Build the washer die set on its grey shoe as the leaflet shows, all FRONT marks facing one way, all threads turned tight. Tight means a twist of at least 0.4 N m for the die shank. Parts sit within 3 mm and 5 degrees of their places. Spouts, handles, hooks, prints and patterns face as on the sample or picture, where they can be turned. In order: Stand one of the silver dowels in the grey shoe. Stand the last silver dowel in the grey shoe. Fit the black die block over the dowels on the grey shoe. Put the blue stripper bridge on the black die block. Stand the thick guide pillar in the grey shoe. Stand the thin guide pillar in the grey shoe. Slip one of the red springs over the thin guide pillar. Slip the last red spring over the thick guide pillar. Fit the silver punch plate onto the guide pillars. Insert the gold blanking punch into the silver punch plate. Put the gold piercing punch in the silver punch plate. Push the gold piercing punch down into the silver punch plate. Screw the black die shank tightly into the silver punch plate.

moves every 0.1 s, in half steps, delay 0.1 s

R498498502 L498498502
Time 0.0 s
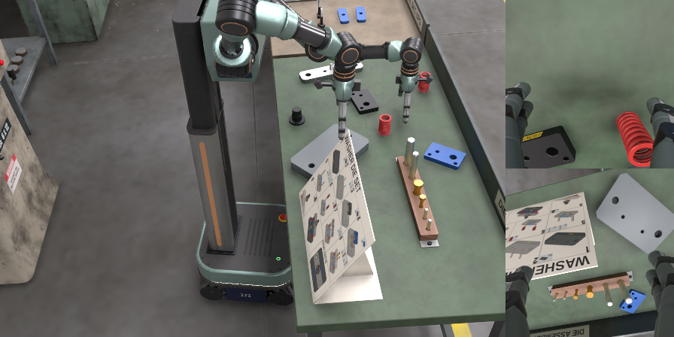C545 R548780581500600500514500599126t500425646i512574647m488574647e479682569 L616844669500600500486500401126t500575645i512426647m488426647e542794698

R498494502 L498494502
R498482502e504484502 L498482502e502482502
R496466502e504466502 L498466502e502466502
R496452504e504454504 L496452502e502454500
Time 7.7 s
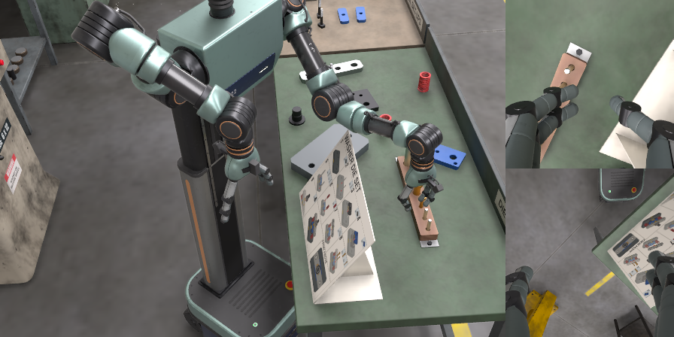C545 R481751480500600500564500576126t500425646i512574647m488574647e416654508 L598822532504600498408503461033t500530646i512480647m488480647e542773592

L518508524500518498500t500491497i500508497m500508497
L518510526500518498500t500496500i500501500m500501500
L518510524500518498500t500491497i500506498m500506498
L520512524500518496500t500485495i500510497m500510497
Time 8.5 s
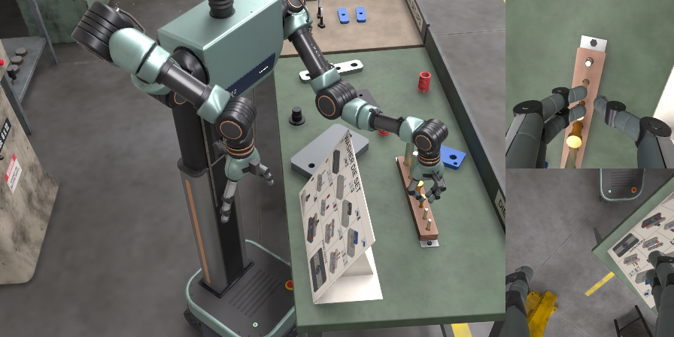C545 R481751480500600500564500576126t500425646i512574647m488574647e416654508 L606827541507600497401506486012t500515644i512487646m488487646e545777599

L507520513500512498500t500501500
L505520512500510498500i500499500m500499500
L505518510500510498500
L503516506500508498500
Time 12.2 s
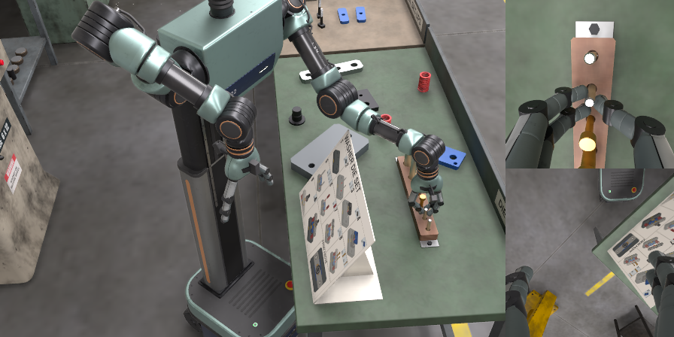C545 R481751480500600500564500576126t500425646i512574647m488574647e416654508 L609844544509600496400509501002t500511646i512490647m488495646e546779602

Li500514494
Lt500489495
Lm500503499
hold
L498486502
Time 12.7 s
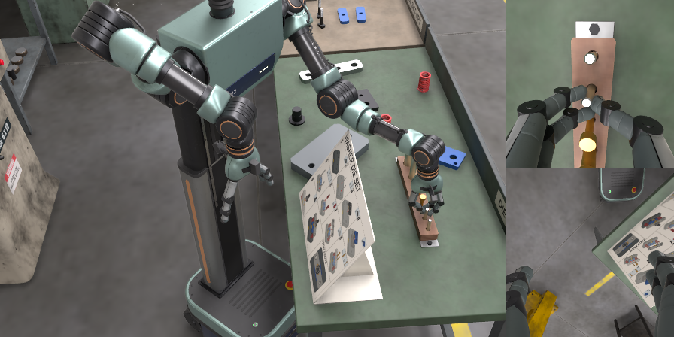C545 R481751480500600500564500576126t500425646i512574647m488574647e416654508 L609845544509600496400509501000t500508644i512489647m488499643e546779602

L498468502
L497444508500502500500
L492422519500506500500
L483412540500514500500
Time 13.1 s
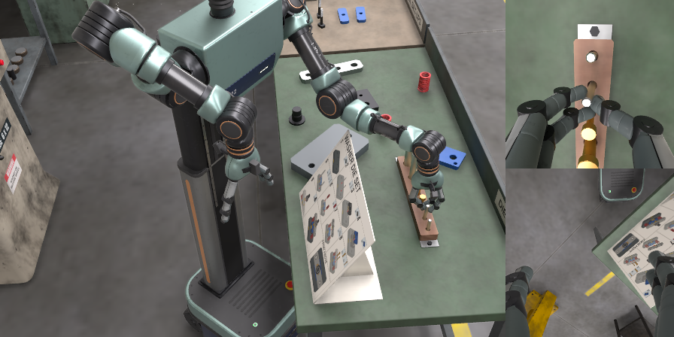C545 R481751480500600500564500576126t500425646i512574647m488574647e416654508 L609839545509600496400509501000t500508644i512489647m488499643e546779602

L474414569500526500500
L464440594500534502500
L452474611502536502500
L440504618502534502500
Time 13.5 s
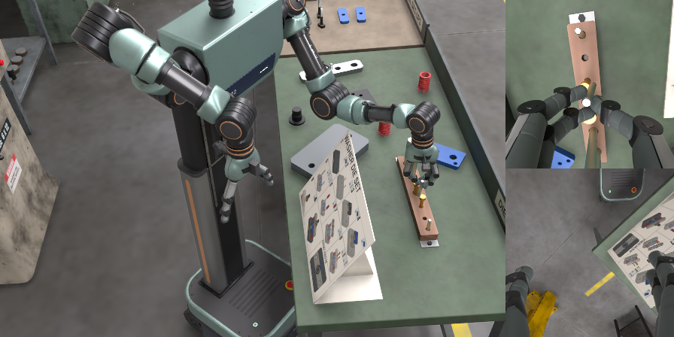C545 R481751480500600501564500576126t500425646i512574647m488574647e416654508 L605824554509599494401509514000t500508644i512489647m488499643e541786611

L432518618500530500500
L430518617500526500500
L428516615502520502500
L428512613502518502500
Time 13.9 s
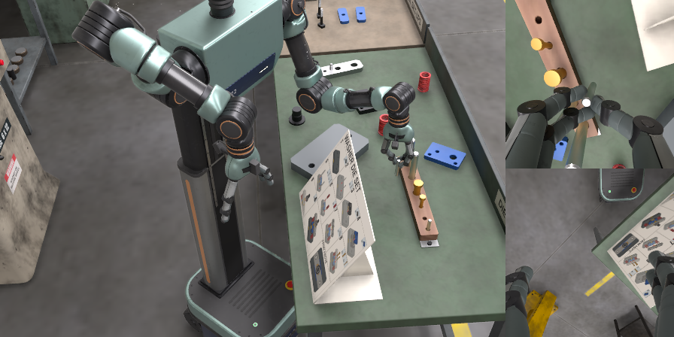C545 R481751480500600501564500576126t500425646i512574647m488574647e416654508 L590825581507599493408509538000t500508644i512489647m488499643e531796634

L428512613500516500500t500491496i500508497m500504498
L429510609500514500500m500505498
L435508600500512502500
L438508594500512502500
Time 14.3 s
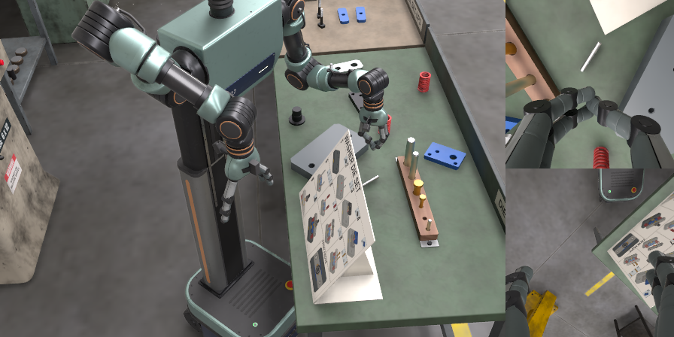C545 R481751480500600501564499576126t500425646i512574647m488574647e417653507 L575827603507599492413510549000t500505643i512497644m488498644e524794666

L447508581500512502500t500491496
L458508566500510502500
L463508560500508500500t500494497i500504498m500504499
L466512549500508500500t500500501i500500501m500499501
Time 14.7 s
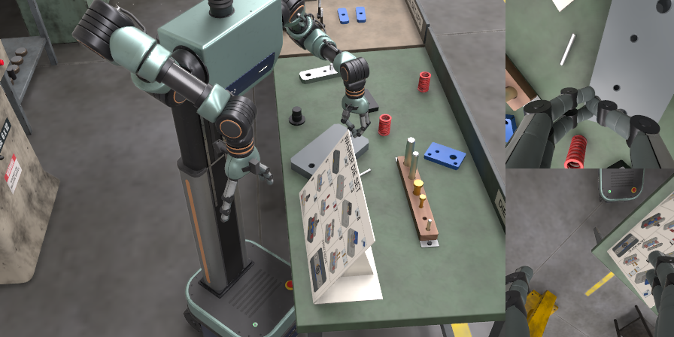C545 R481751481500600500564500576126t500425646i512574647m488574647e417653507 L564829621505600492418509556000t500504643i512497644m488498644e529774698

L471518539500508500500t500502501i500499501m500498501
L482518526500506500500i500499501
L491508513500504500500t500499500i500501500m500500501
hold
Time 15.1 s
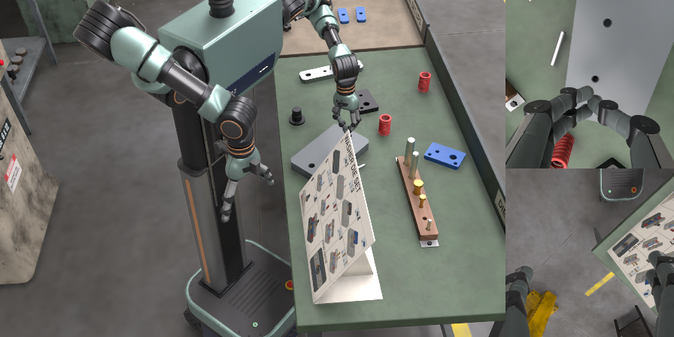C545 R481751481500600500564500576126t500425646i512574647m488574647e417653507 L559832629505600492421509560000t500506645i512496646m488496645e536756709

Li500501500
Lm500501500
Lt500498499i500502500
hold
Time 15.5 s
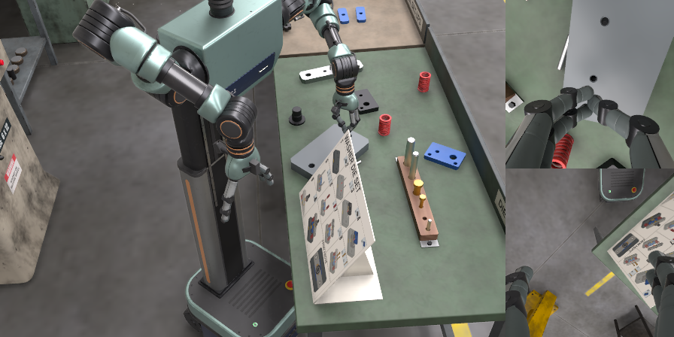C545 R481751481500600500564500576126t500425646i512574647m488574647e417653507 L559832629505600491421509561000t500506645i512496646m488497646e537755709

hold
hold
Lt500499500i500500499
Lt500512504i500487504m500488504
Lt500530508i500465507m500463507
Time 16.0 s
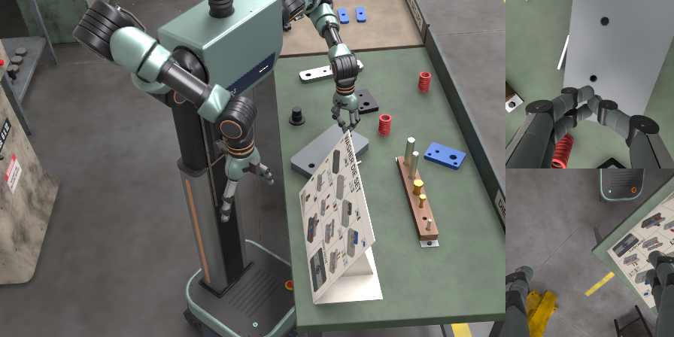C545 R481751481500600500564500576126t500425646i512574647m488574647e417653508 L559832629505600492421509561000t500506645i512496646m488497646e537755709

Lt500552505i500450505m500440503
Lt500555499i500448499m500442498
Lt500539495i500464496
Lt500523494i500474494m500479494
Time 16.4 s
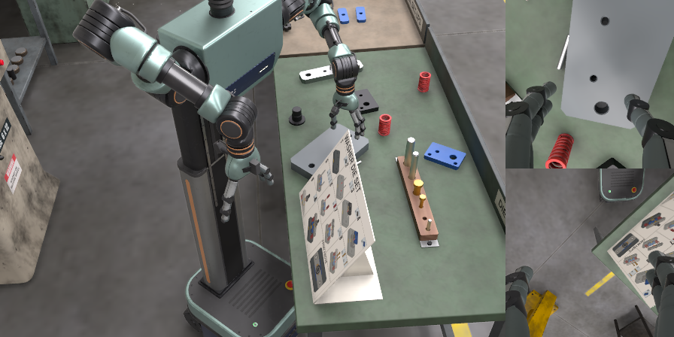C545 R481751481500600500564500576126t500425646i512574647m488574647e417653508 L559832629505600492421509561084t500551652i512453653m488447652e537755709

Lt500512496i500485496
Lt500508497i500491497
L502502498500502500500
L513508487502506500500
